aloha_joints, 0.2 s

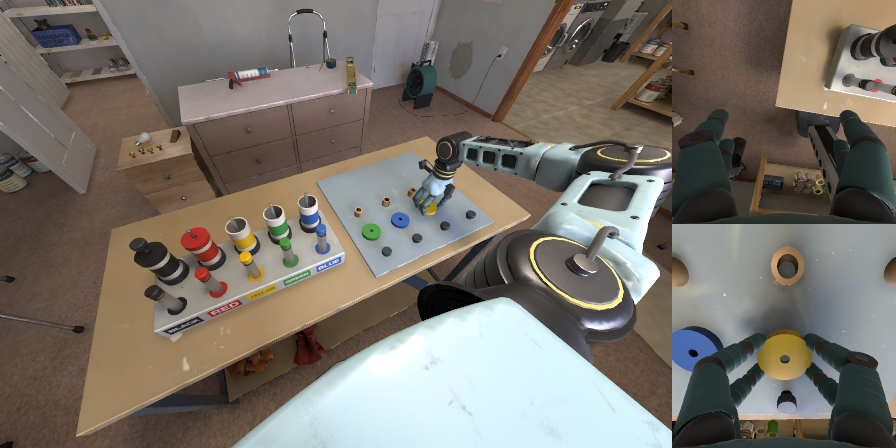R joints 90 94 -113 85 92 -68 90, 350 -590 37, 0 -1 -100, -17 -98 1, 38, tips 20 -26 130, 19 28 131, -19 30 131, -19 -28 131. L joints -16 130 20 98 -52 85 -71, 443 360 323, 0 0 -100, 0 -100 0, 112, tips 19 66 131, 19 -66 131, -19 -66 131, -19 66 131. Torso joints 715. Base. Head -35 52. Camera 114 -45 589, 50 -36 -79, -58 -81 0
[-0.276, 2.266, 0.355, 1.710, -0.910, 1.487, -1.236, 1.00, 0.019, 0.066, 0.131, 0.019, -0.066, 0.131, -0.019, -0.066, 0.131, -0.019, 0.066, 0.131, 1.574, 1.643, -1.965, 1.478, 1.598, -1.181, 1.577, 0.34, 0.020, -0.026, 0.130, 0.019, 0.028, 0.131, -0.019, 0.030, 0.131, -0.019, -0.028, 0.131, 0.715, 0.000, 0.000, 0.000, -0.619, 0.906]

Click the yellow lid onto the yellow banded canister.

[-0.275, 2.266, 0.355, 1.710, -0.910, 1.487, -1.237, 1.00, 0.019, 0.066, 0.131, 0.019, -0.066, 0.131, -0.019, -0.066, 0.131, -0.019, 0.066, 0.131, 1.608, 1.710, -1.881, 1.661, 1.531, -1.302, 1.702, 0.20, 0.019, -0.003, 0.122, 0.019, -0.006, 0.116, -0.019, -0.006, 0.117, -0.019, 0.007, 0.116, 0.715, 0.000, 0.000, 0.000, -0.619, 0.906]
